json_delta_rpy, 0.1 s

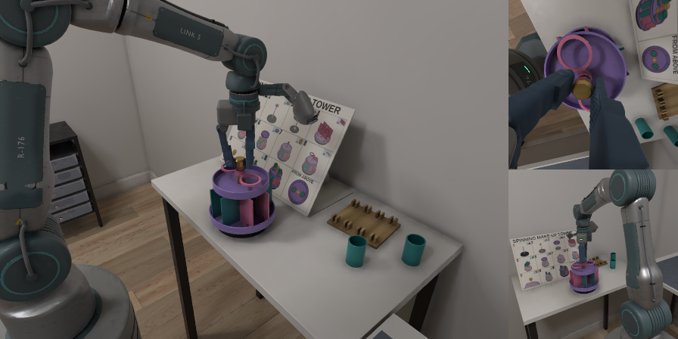R 500 6 975, 0 1 -100, 84 -55 -1, 27. Base. Camera 98 -618 1370, 49 72 -49, 82 -57 -2

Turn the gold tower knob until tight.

{"arm": {"position": {"x": -1.8, "y": -2.5, "z": 0.8}, "rotation": {"roll": 0.0, "pitch": 0.1, "yaw": -11.7}, "grip": 0.00}}
